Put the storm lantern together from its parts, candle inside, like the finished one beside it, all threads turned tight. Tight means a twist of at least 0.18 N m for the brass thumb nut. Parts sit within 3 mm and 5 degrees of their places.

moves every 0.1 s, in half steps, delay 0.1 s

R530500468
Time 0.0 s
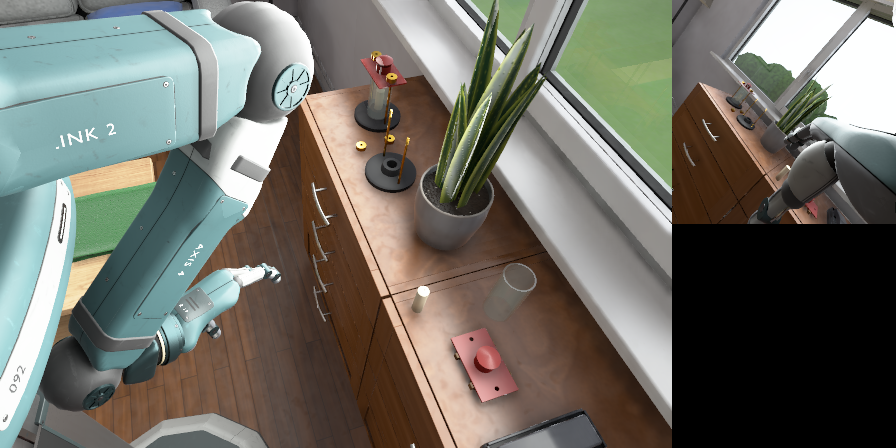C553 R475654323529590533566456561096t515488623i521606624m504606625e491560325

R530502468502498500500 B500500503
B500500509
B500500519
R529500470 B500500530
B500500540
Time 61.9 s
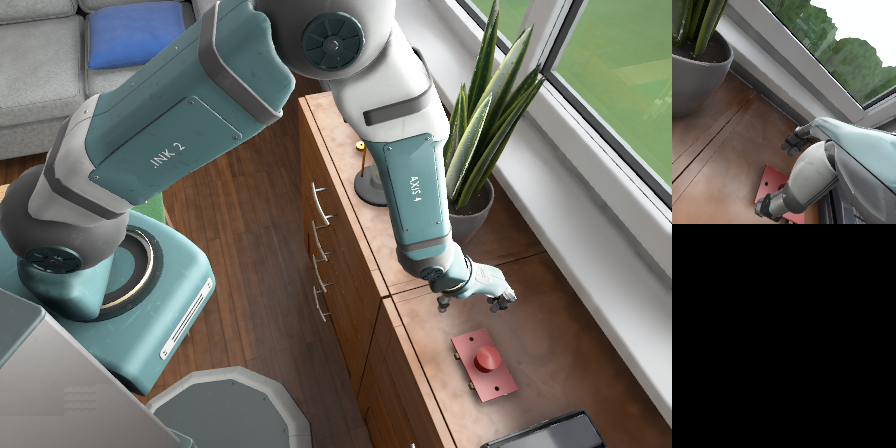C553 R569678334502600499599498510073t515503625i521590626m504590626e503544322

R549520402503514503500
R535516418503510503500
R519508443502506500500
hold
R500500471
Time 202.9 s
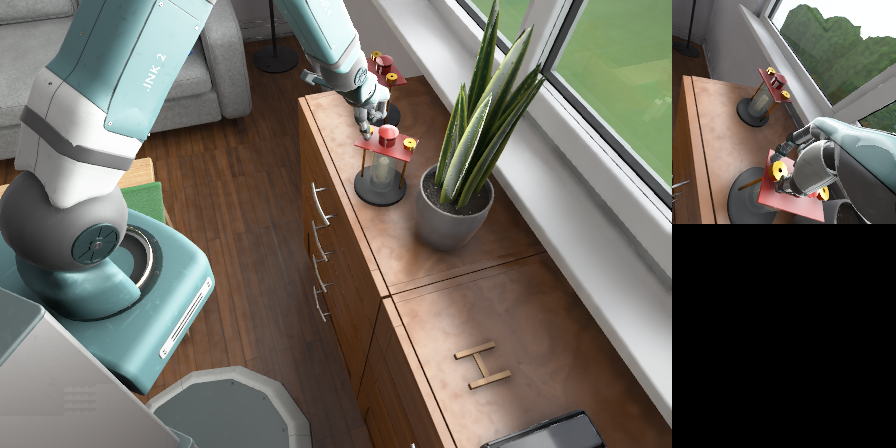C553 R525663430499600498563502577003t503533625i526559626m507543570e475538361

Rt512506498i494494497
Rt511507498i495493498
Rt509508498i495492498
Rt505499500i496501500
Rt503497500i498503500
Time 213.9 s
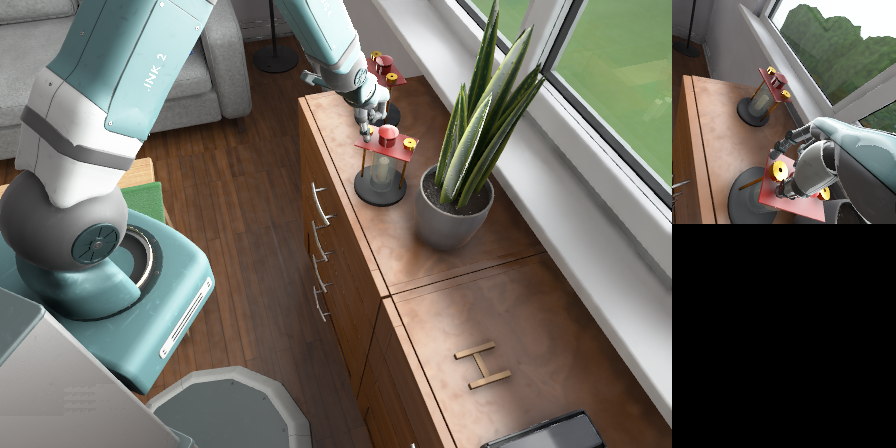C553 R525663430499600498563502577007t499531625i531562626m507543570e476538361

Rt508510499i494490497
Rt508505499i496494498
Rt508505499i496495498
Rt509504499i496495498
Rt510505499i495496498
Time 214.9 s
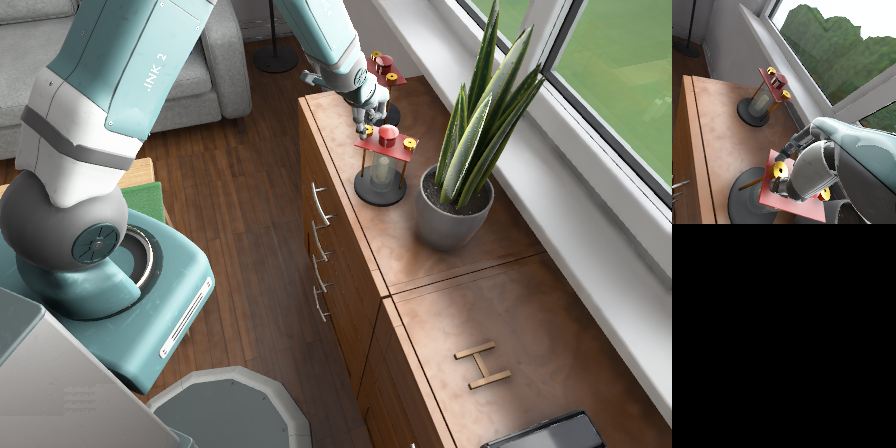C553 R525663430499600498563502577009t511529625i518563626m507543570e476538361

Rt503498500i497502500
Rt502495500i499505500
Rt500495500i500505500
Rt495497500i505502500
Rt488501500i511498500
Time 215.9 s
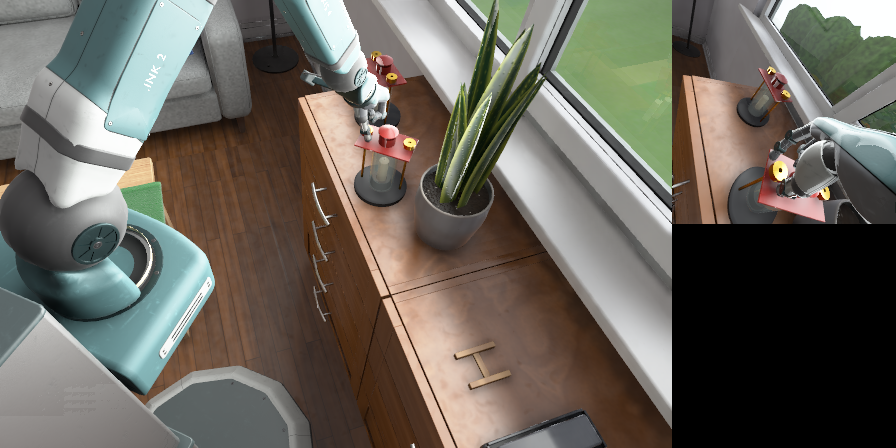C553 R525663430499600498563502577004t500533624i531560625m507543570e476538361

Rt508506500
Rt508505500i496495499
Ri496495498
Rt509505499i495496498
Rt510505499i494496498
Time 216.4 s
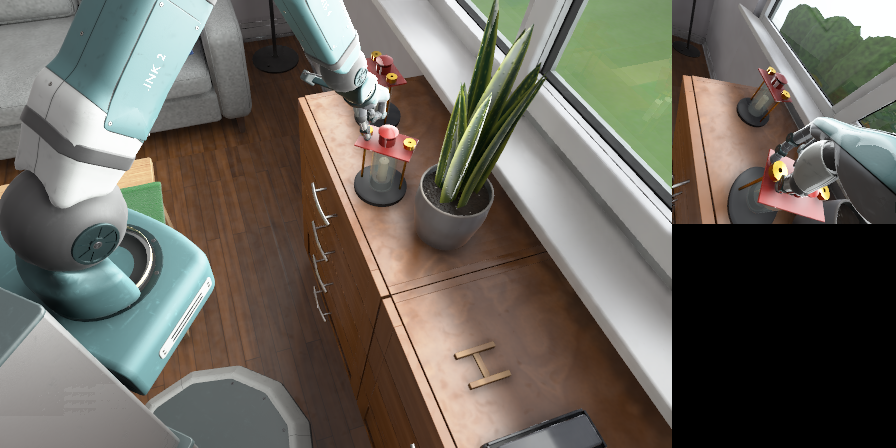C553 R525663430499600498563502577003t503533625i527559626m507543570e475538361

Rt512505498i494495498
Rt512506498i494494498
Rt511507498i494493498
Rt509509498
Rt504499500i496501500
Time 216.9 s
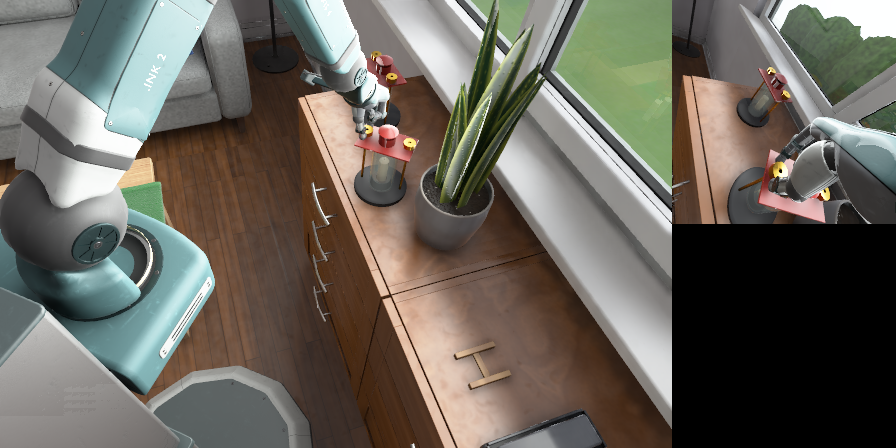C553 R525663430499600498563502577010t512529625i517563626m507543570e475538361

Rt503496500i499504500
Rt501495499i500505499
Rt497496499i503503499
Rt490500500i509500500
Rt486504500i514496500
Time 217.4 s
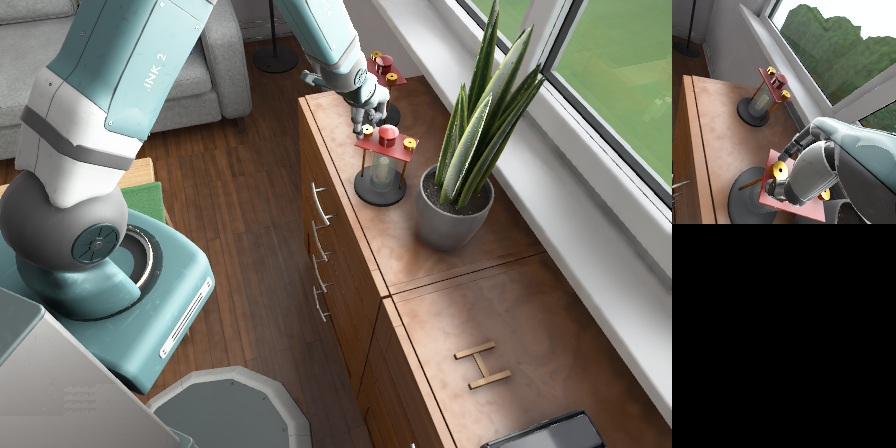C553 R525663430499600498563502577017t514524624i517568626m507543570e475538361

Rt486507500i514493500
Rt492508500i507493500
Rt500509500i499492499
Rt507511499i495490498
Rt508510499i494490498
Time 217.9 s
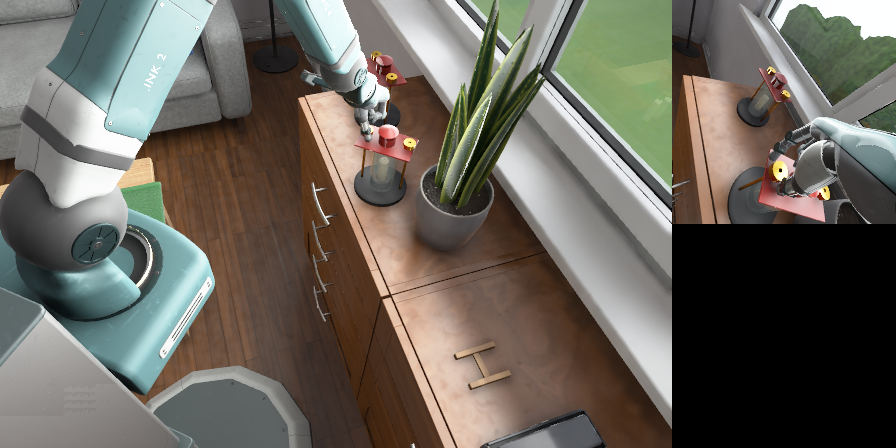C553 R525663430499600498563502577002t500534624i529559626m507543570e476538361

Rt508505500i496494499
Ri496495498
Rt509504499i495495497
Rt510504498i494496497
Rt511505498i493496498
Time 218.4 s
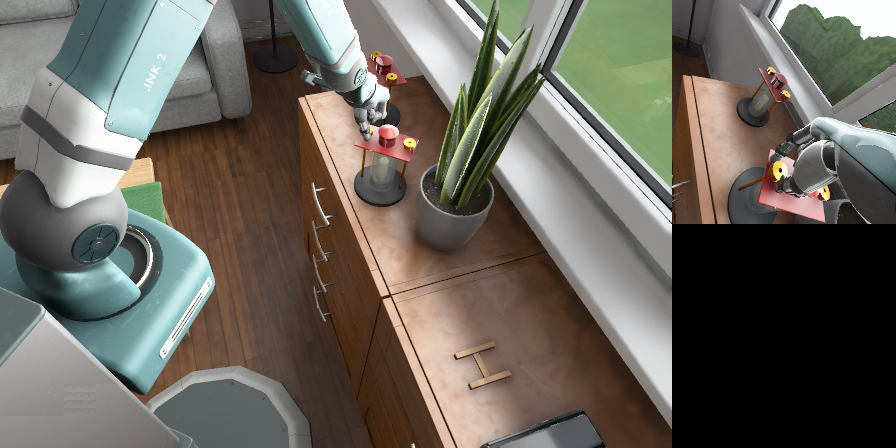C553 R525663430499600498563502577004t503533625i526559626m507543570e476538361

Rt512506498i494495498
Rt511507498i495493498
Rt510508498i496492498
hold
Rt503497500i498503500
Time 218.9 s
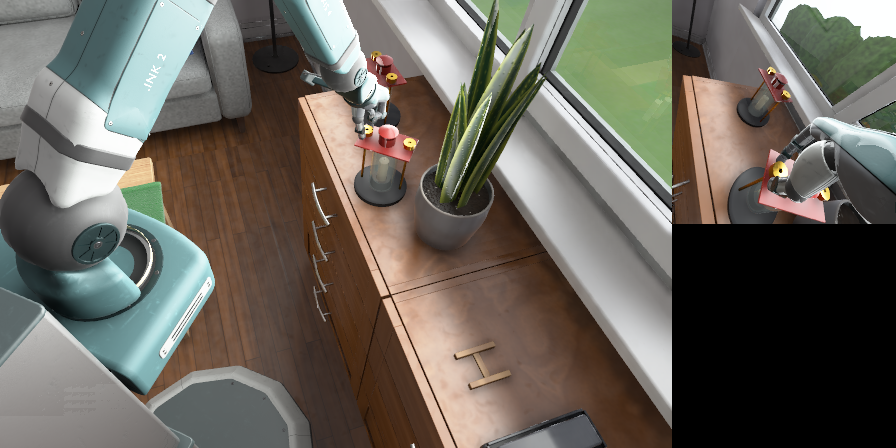C553 R525663430499600498563502577010t514529624i516564626m507543570e475538361

Rt501495500i499505500
Rt499495500i501505500
Rt493498500i506502500
Rt487502500i512497500
Rt485506500i514494500
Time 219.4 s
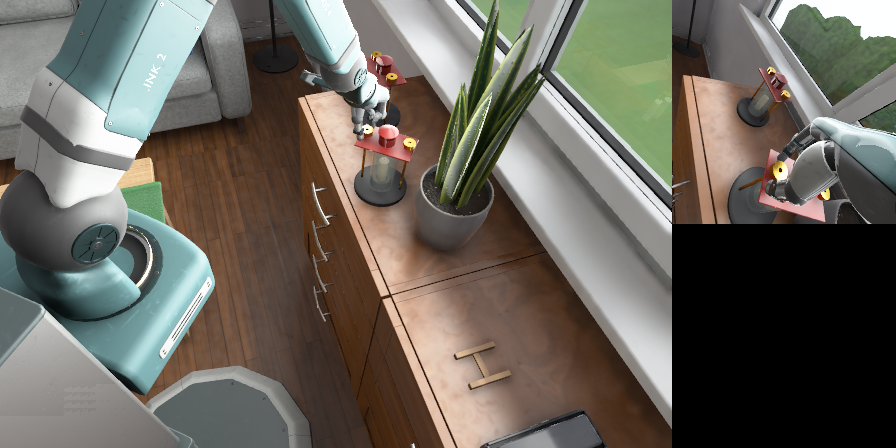C553 R525663430499600498563502577016t512524625i519568626m507543570e475538361

Rt489508500i510492500
Rt497509500i503492499
Rt505510499i497490498
Rt508510499i494490497
Rt508506499i495494498
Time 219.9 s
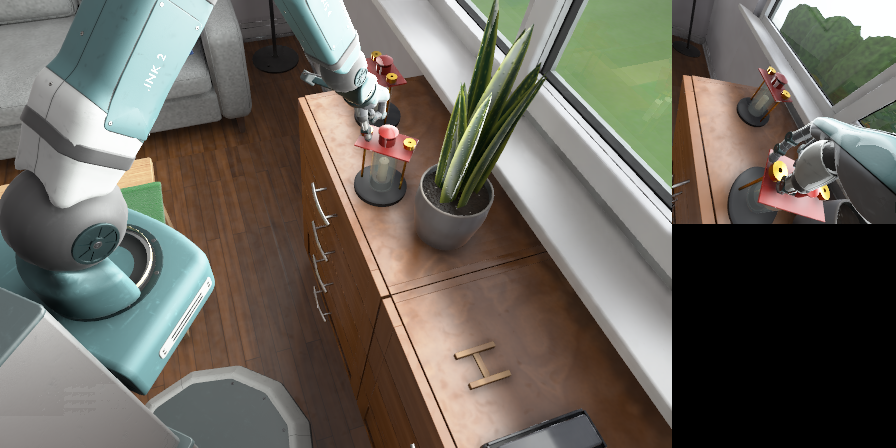C553 R525663430499600498563502577001t501534625i529557626m507543570e476538361

Rt508505499
Rt509505499i496495498
Rt510505499i495496498
Rt511505499i494496498
Rt511506498i493495497
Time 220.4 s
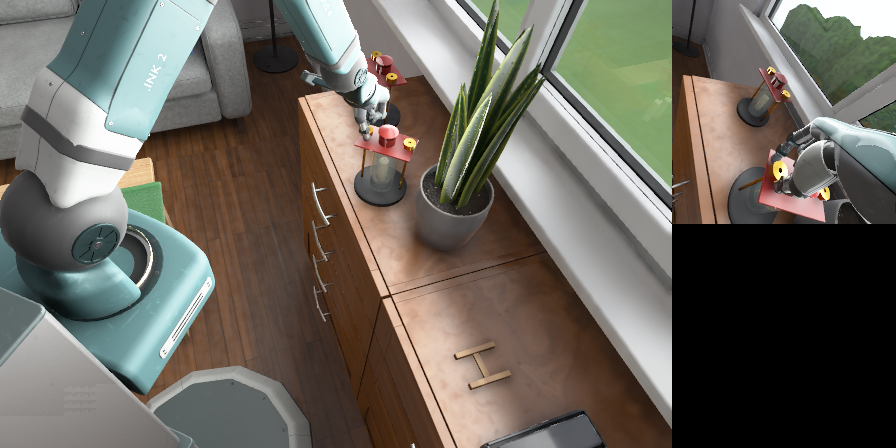C553 R525663430499600498563502577005t504532624i525560626m507543570e476538361

Rt511507498i493494498
Rt510508498
Rt509509498i497492498
Rt504499500i498501500
Rt502495500i498504500
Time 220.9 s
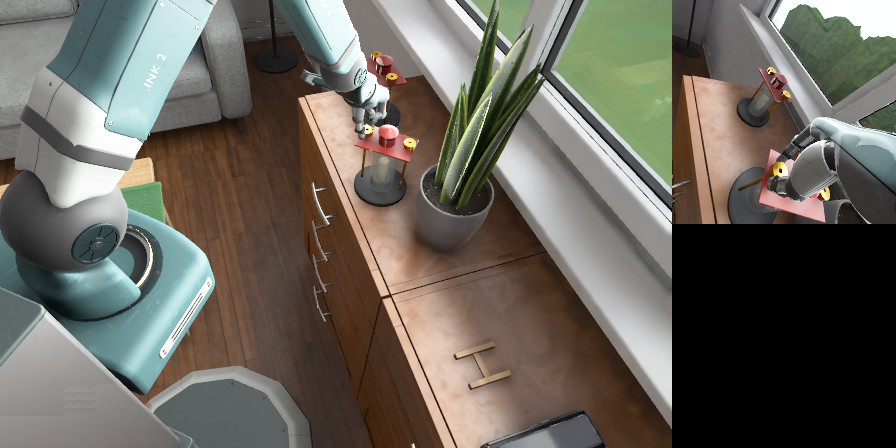C553 R525663430499600498563502577010t514529625i516564626m507543570e475538361

Ri499505500
Rt496497500i504503500
Rt489501500i510499500
Rt485505500i514495500
Rt487507499i513493499
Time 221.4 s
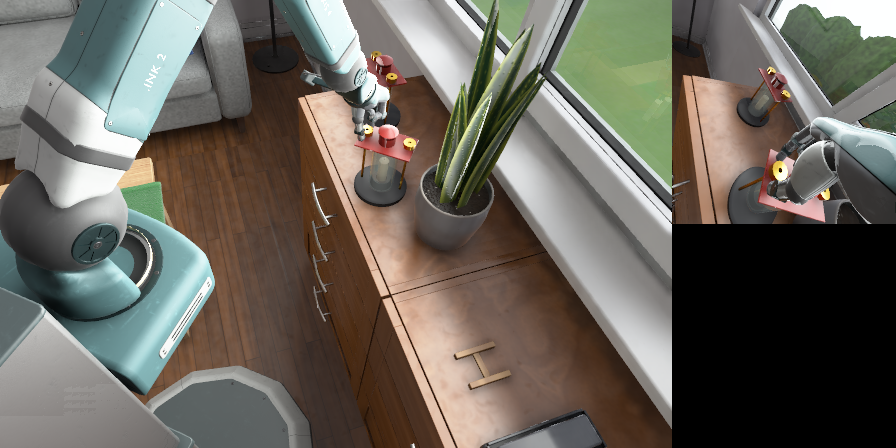C553 R525663430499600498563502577015t508525625i522567626m507543570e475538361

Rt494508499i506493499
Rt502509499i499491498
Rt507510499i494490498
Rt509507500
Rt508505500
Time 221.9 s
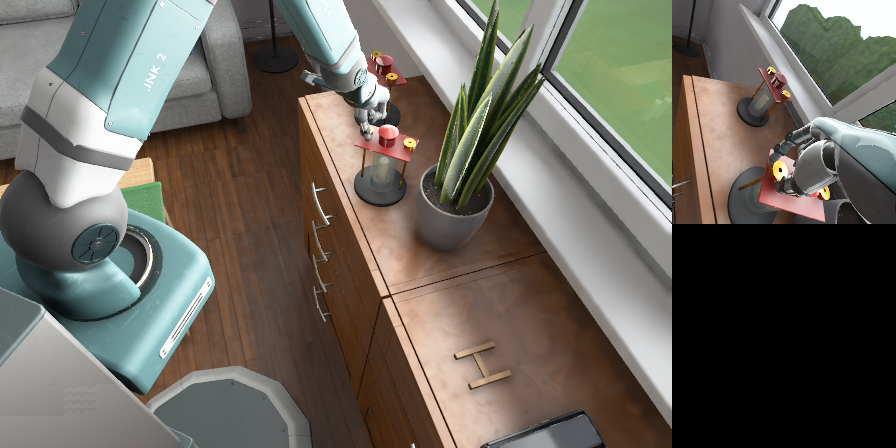C553 R525663430499600498563502577001t501534624i528557625m507543570e476538361

Rt508505500i496495499
Rt509505499i495496498
Rt510505499i494496498
Rt511505498i494495497
Rt512506498i494494498
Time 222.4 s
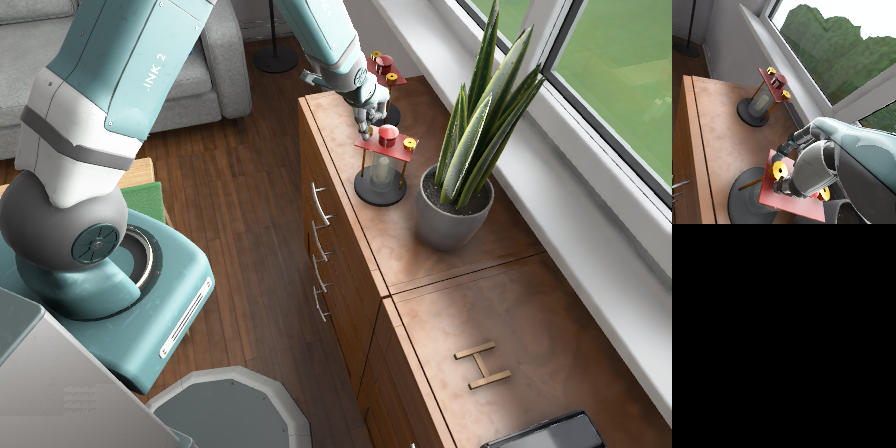C553 R525663430499600498563502577006t505531625i524561626m507543570e475538361

Rt511507498i494493498
Rt509508498
Rt504499500i496501500
Rt503497500i498503500
Rt502495500i499505500
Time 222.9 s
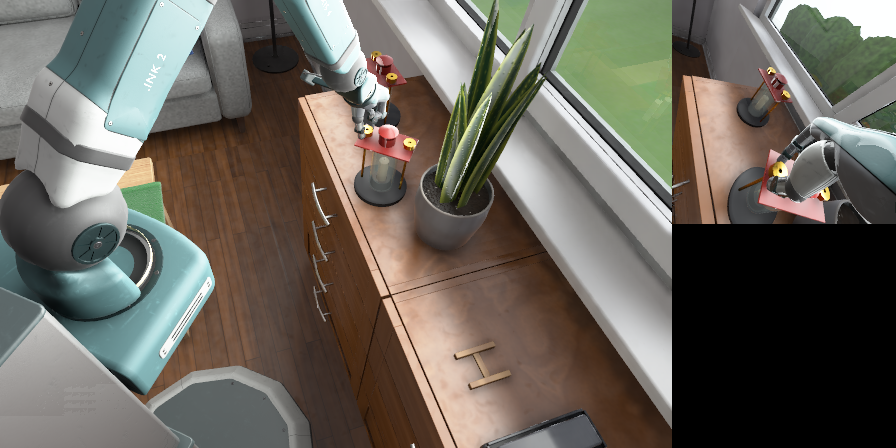C553 R525663430499600498563502577011t514528625i516565626m507543570e475538361

Rt498496500i502504500
R508502492t492499500i508501500
Rt486503500i513497500
Rt486507500i514493500
Rt491508499i509492499
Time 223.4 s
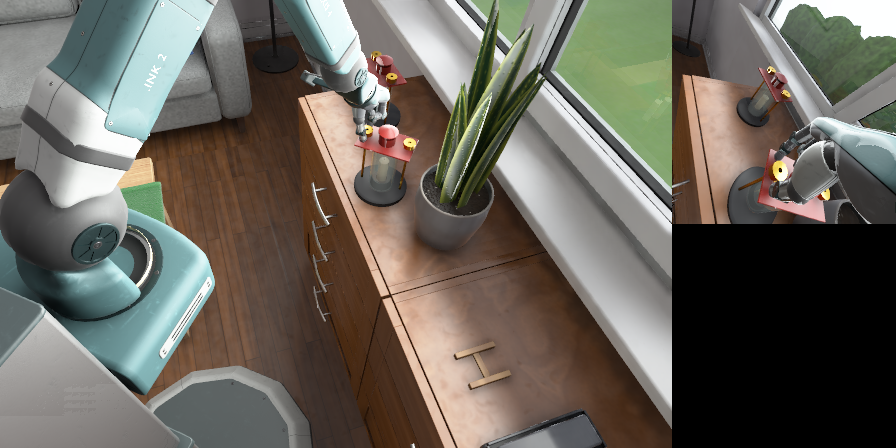C553 R526663430499600498563502577014t505526625i525567626m507543570e476538361

Rt499509499i501491498
Rt505510499i495490498
Rt508510499i494490498
Rt508506500i496495499
Rt508505500i496495498
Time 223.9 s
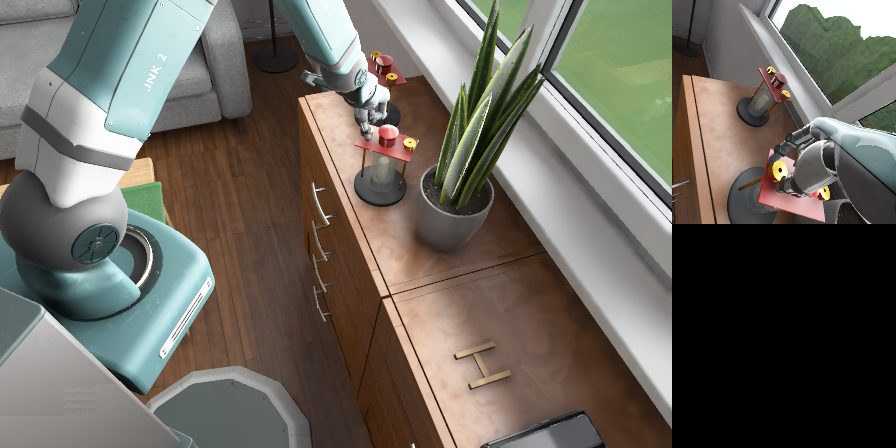C553 R526663430499600498563502577001t502534624i528557626m507543570e476538361

Rt508505499i495496498
Rt510505499i495496498
Rt511505498i494496497
Rt512506498i494495497
Rt511507498i494494498
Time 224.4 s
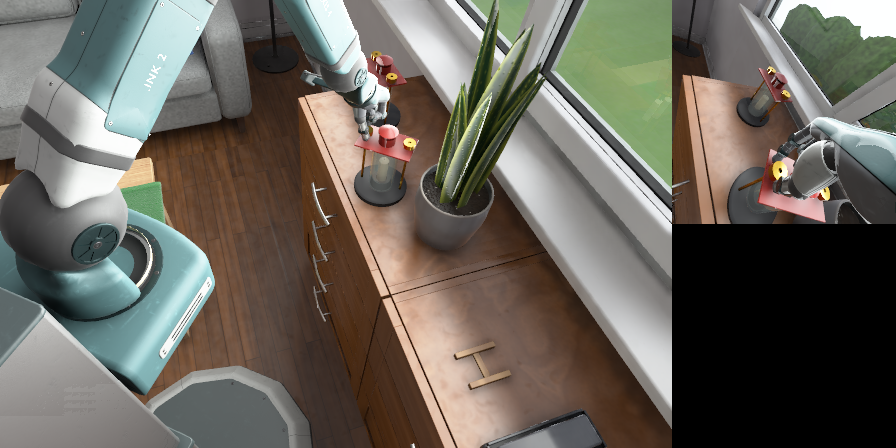C553 R525663430499600498563502577007t506531624i523561626m507543570e476538361

Rt510508498i495493498
hold
Rt504498500i498502500
Rt502495500i499505500
Rt500495500i500505500
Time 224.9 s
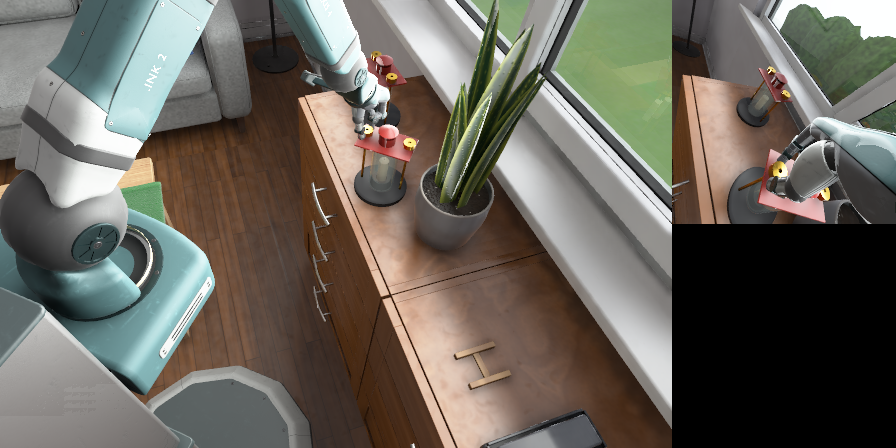C553 R526663430499600498563502577012t515527625i516564626m507543570e476538361

Rt495498500i505503500
Rt489502500i511499500
Rt485506500i514494500
Rt488508500i511492500
Rt495508499i504492499
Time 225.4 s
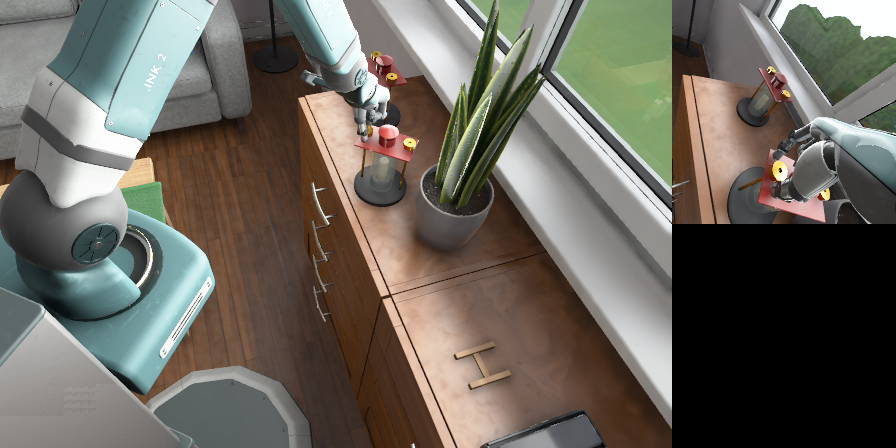C553 R526663430499600498563502577012t502527625i528565626m507543570e476538361

Rt503510499i497491498
Rt507510499i494490498
Rt509506500i496493499
Ri496495499
Rt509505499
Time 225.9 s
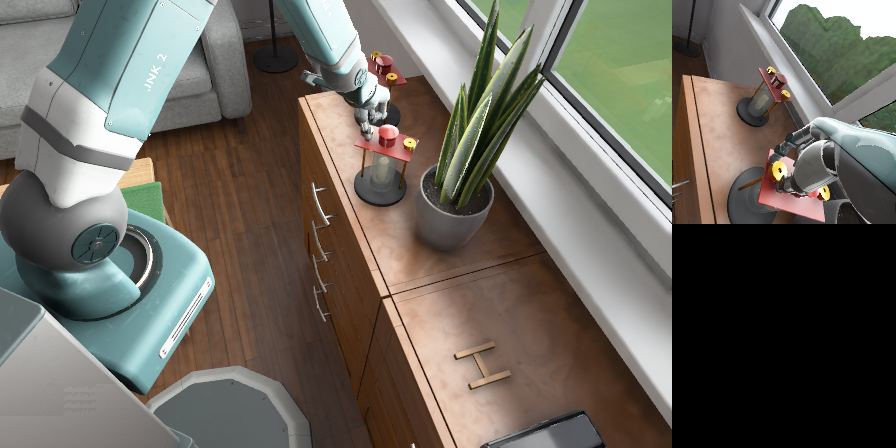C553 R526663430499600498563502577001t502534625i528557626m507543570e476538361

Rt509505499i495496498
Rt510505498i494496497
Rt511505498i493496497
Rt512506498i494495498
Rt511508498i495493498
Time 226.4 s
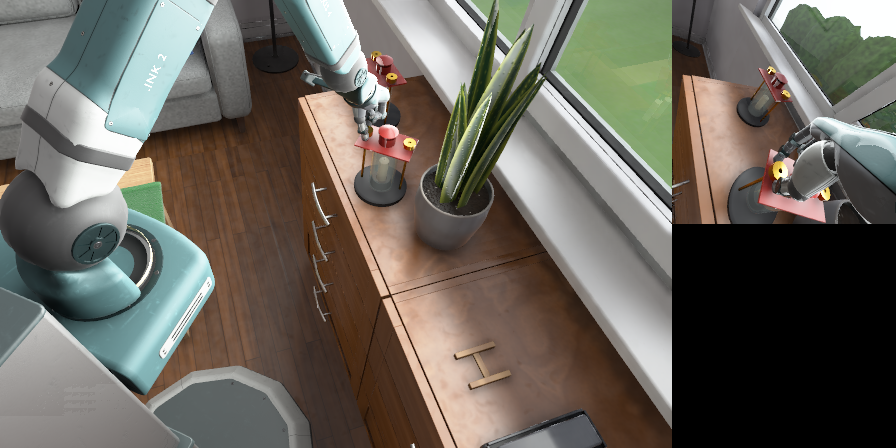C553 R525663430499600498563502577008t507530624i521562626m507543570e476538361

Rt509509498i496493498
Rt505499500i497501500
Rt503496500i499504500
Rt501495500i500505500
Rt497497500i503504500
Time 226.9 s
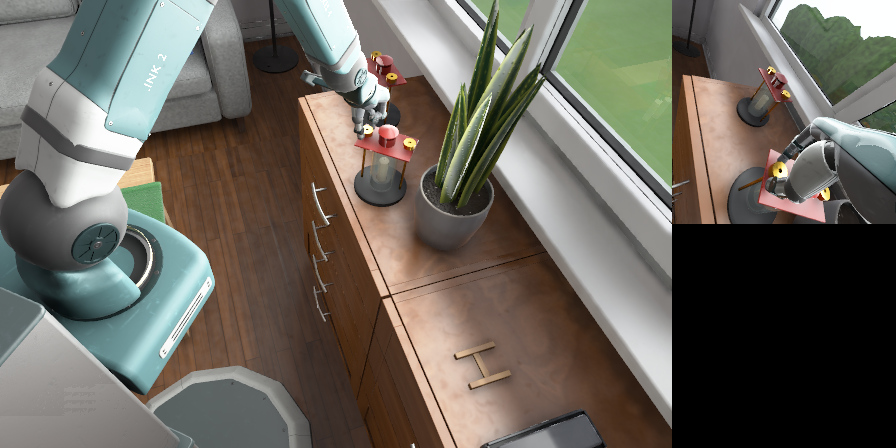C553 R525663430499600498563502577013t515526625i515566626m507543570e476538361

Rt491500500i509501500
Rt485504500i513496500
Rt485507500i513493500
Rt492508500i507492500
Rt501510499i500491499
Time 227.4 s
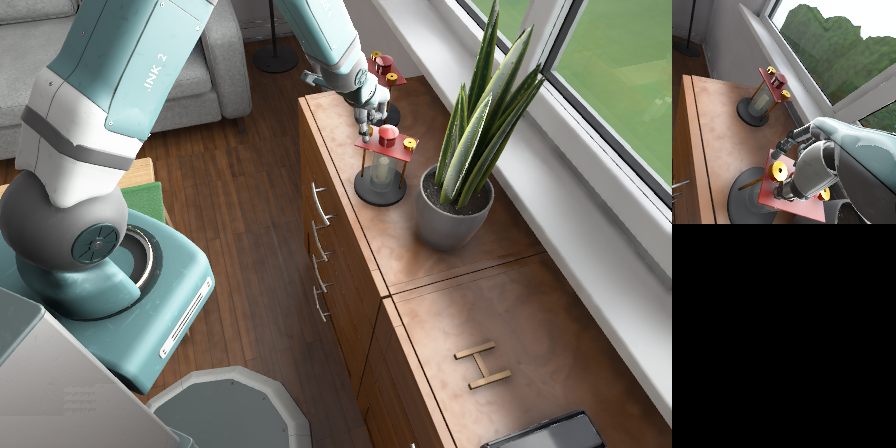C553 R526663430499600498563502577010t499528625i530564626m507543570e476538361

Rt507511499i495490498
Rt508510499i494490498
Rt508505499i496494498
Rt508505499i496495498
Rt509504499i495496497
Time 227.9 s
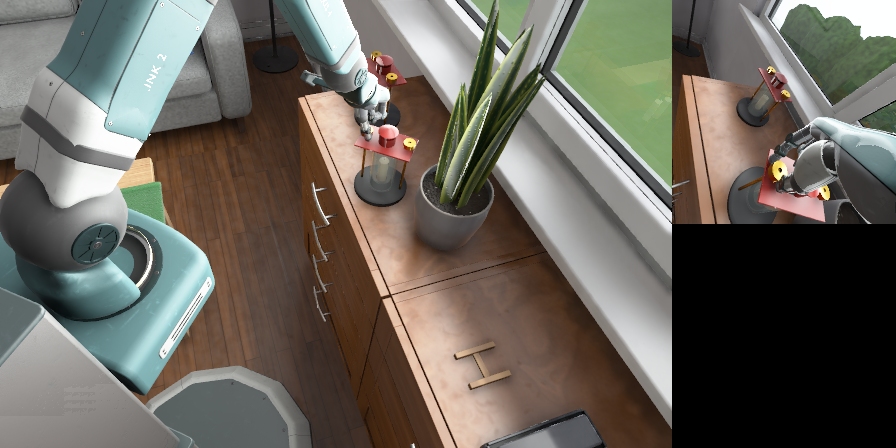C553 R526663430499600498563502577001t502534624i528557626m507543570e476538361

Rt510505499i494496498
Rt511505499i494496498
R506500491t512506498i494495498
Rt511507498i494494498
Rt510508498
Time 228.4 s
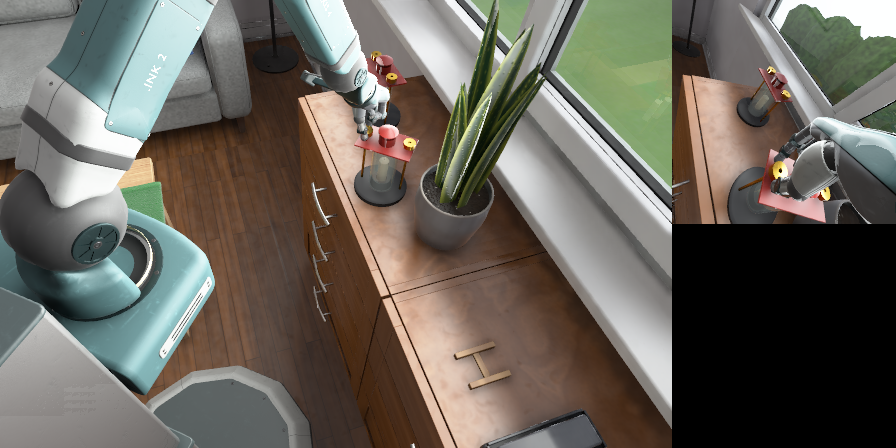C553 R525663430499600498563502577009t509529625i520562626m507543570e476538361

hold
Rt503498500i498503500
Rt502495500i499505500
Rt499495500i501505500
Rt493498500i506502500
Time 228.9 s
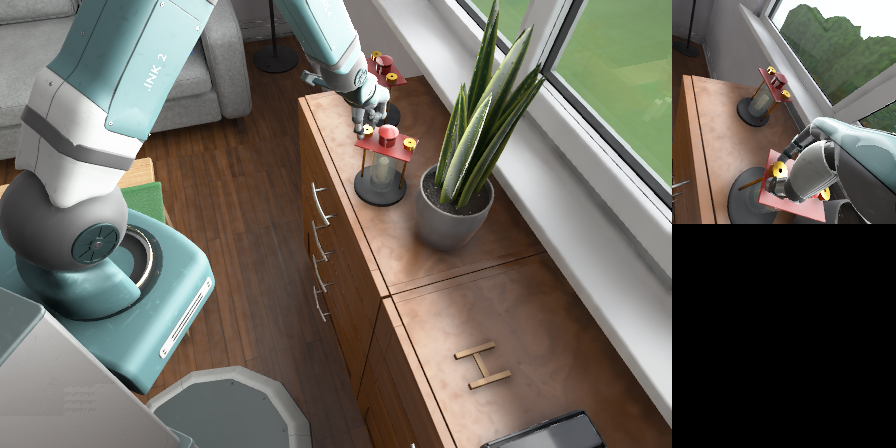C553 R525663430499600498563502577014t515526625i515567626m507543570e476538361

Rt487502500i512498500
Rt485507500i514494500
Rt490508499i510493499
Rt498509499i503492499
Rt505510499i497490498
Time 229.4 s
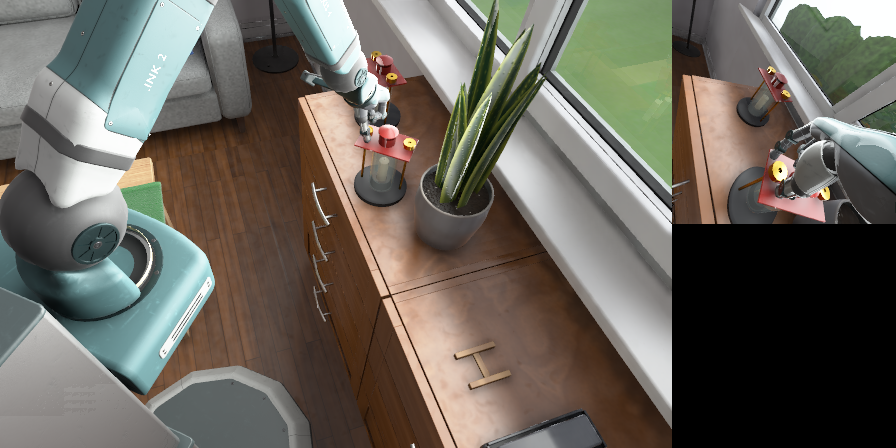C553 R525663430499600498563502577007t499530625i531562626m507543570e476538361

Rt507510499i494490498
Rt508506500i495494499
hold
Rt508505499i495495498
Rt510505499i495496498
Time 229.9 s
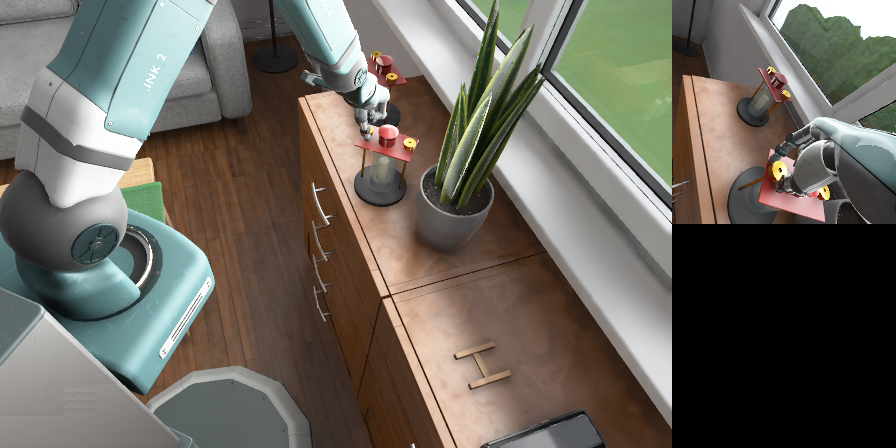C553 R525663430499600498563502577002t502534625i527558626m507543570e476538361

Rt511505498i494496497
Rt511506498i494495497
Rt511507498i494494498
Rt511508498i495493498
hold
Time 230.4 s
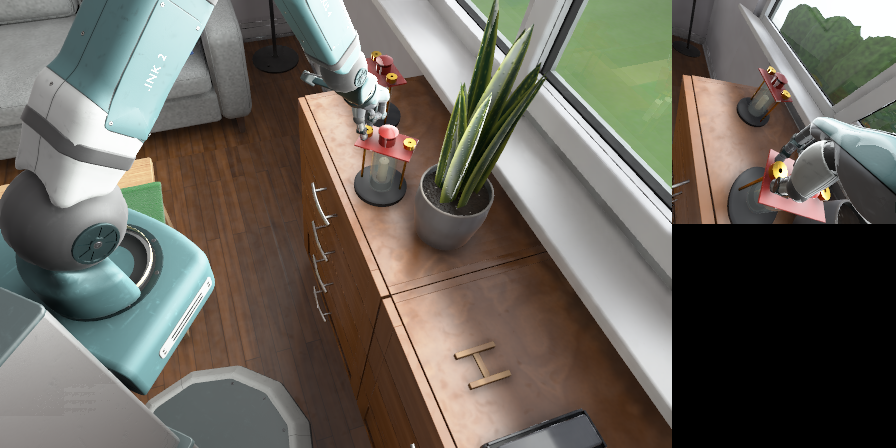C553 R525663430499600498563502577009t510529625i519563626m507543570e476538361

Rt504499500i497502500
Rt502496500i499504500
Rt500495500i499505500
Rt496497500i504503500
Rt490500500i510500500
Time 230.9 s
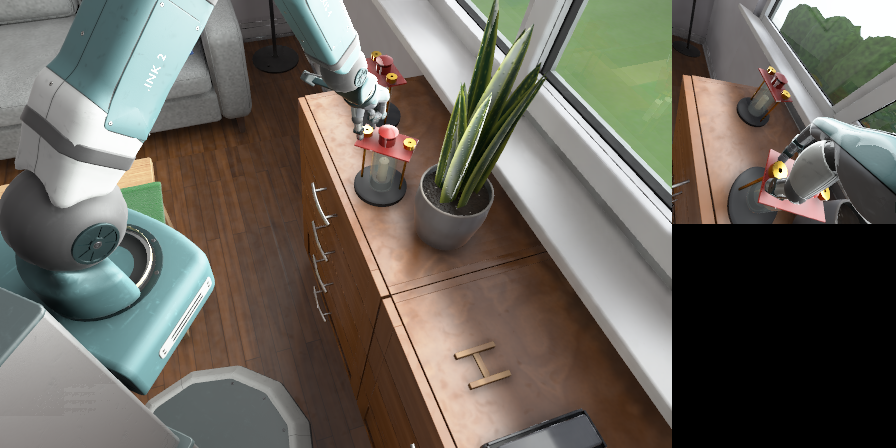C553 R525663430499600498563502577016t515525625i515568626m507543570e476538361

Rt485505500i514495500
Rt486507500i512493500
Rt494508499i506492499
Rt503510499i499491499
Rt508511499i495490498
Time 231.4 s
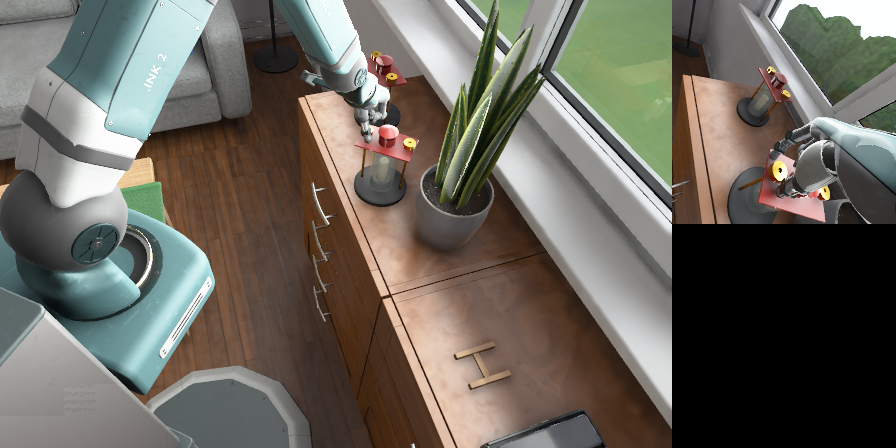C553 R525663430499600498563502577005t499532625i531560626m507543570e476538361

Rt509506500i495493499
Ri496495498
Rt508505499i495495498
Rt509505499i495496498
Rt510505499i494496498
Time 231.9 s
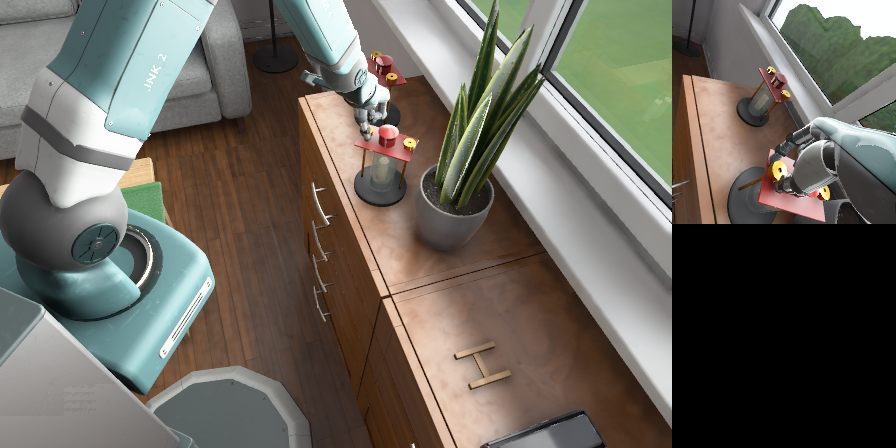C553 R525663430499600498563502577003t503533625i527559626m507543570e476538361

Rt511505498i494495497
Rt511506498i494494498
Rt511507498i495493498
Rt509509498i495493498
Rt505499500i496501500
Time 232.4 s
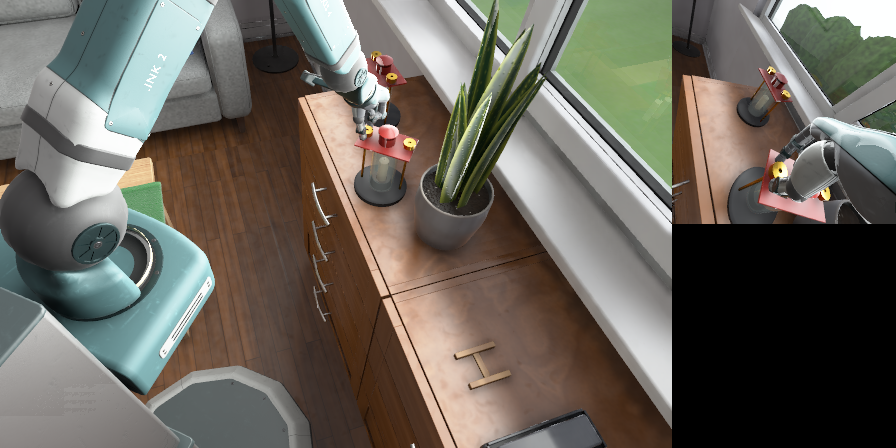C553 R525663430499600498563502577009t512529625i518563626m507543570e476538361

Rt503497500i498503500
Rt501495500i499505500
R506502491t498496499i502504499
Rt492499500i508501500
Rt486504500i513497500
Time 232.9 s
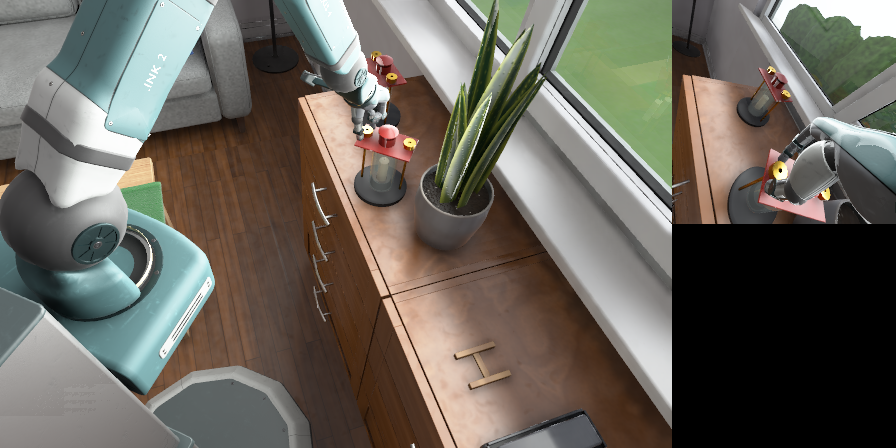C553 R525664430499600498563502577017t514524624i516568626m507543570e476538361

Rt485507500i514493500
Rt491508499i509493499
Rt499509499i501492499
Rt506510499i496490498
Rt508510499i494490498
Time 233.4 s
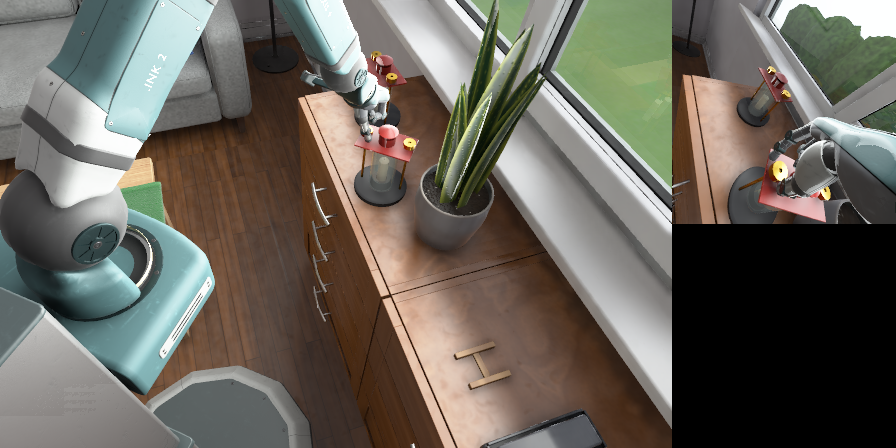C553 R525664430499600498563502577003t500533624i530559625m507543570e476538361

Rt508506500i496494499
Rt508505500i496495499
Rt509505499i495495498
Rt510505499i494496498
Rt511505498i494496497
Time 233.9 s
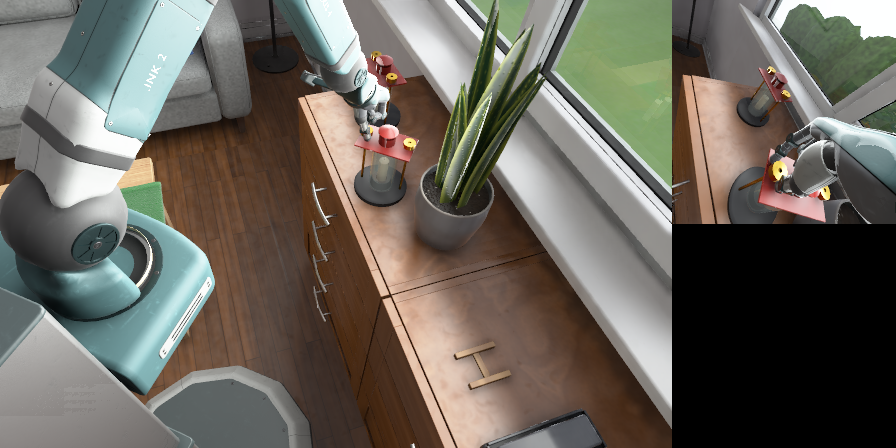C553 R525664430499600498563502577003t503533624i526559626m507543570e476538361

Rt512506498i494495497
Rt511507498i494494498
Rt510508498i495493498
Rt509509498
Rt504507498i499494498
